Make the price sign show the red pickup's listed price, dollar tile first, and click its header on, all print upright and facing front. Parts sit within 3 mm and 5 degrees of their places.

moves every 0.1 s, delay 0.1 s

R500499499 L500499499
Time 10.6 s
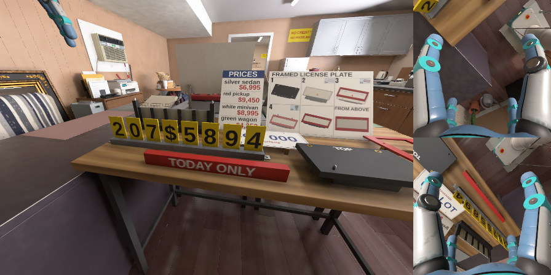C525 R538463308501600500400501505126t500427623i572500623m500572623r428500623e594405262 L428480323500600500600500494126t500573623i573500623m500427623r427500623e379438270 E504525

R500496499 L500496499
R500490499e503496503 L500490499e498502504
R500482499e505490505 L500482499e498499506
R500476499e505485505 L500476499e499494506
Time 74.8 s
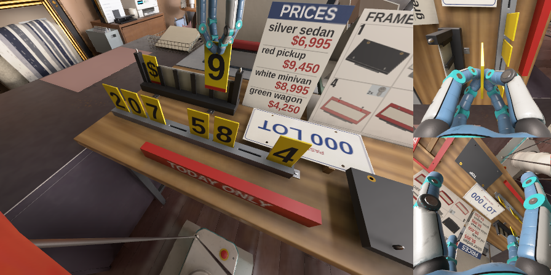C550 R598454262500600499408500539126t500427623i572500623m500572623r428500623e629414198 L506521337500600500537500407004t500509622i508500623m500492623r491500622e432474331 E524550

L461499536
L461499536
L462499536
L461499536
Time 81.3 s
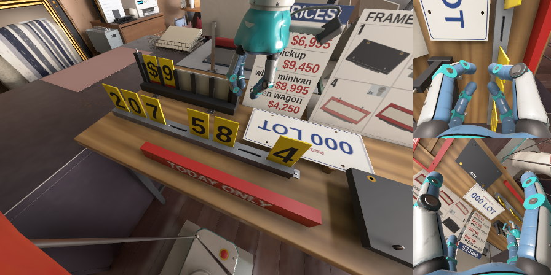C550 R598454262500600499408500539126t500427623i572500623m500572623r428500623e629414198 L530536315500600499537500407028t500521623i521500623m500479623r479500623e459486325 E524550

L536500460
L537501460
L532505465
L522513475
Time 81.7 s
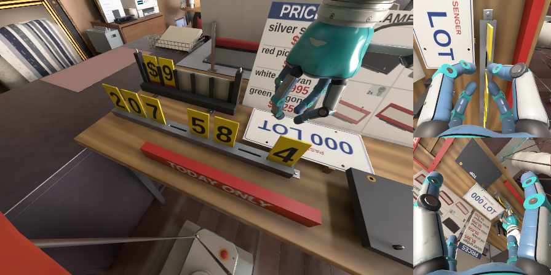C550 R598454262500600499408500539126t500427623i572500623m500572623r428500623e629414198 L546538299500600499537500407028t500521623i521500623m500479623r479500623e476486317 E524550

L511518486
L504512495
hold
hold
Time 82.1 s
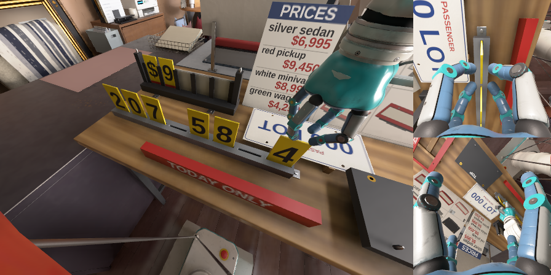C550 R598454262500600499408500539126t500427623i572500623m500572623r428500623e629414198 L549543295500600499537499407028t500521623i521500623m500479623r479500623e479489314 E524550

L498506499i498500500
L498514500501500500500t500499500i497500499m500502500r502500500
L499516500t500495498i491500496m500508497r508500497e498511496
L499514499t500496500i495500500m500504500r504500500
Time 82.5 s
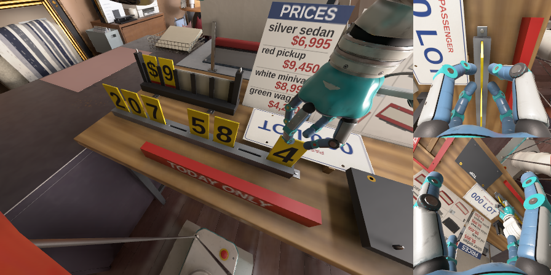C550 R598454262500600499408500539126t500427623i572500623m500572623r428500623e629414198 L549548295500600500537500407025t500520622i518500622m500481622r481500622e478491313 E524550

L499509499t500497501i497500501m500503501r503500501
L500503500t500498502m500501502r501500502
L500500499t500497501i497500501m500503501r503500501
L500499499t500495500i496500500m500505500r505500500
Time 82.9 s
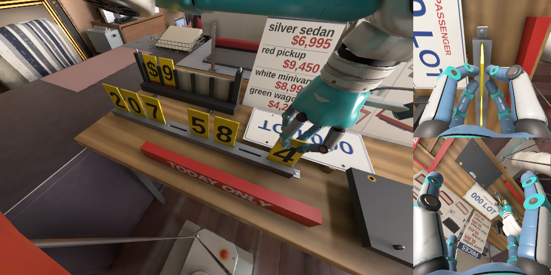C550 R598454262500600499408500539126t500427623i572500623m500572623r428500623e629414198 L549551295500600500537500407018t500516623i515500623m500484623r484500623e478493312 E524550

Lt500494500i495500500m500505500r505500500
Lt500495500i495500500m500505500r505500500
Lt500495500i495500500m500505500r505500500
Lt500499500i499500500m500506500r506500500
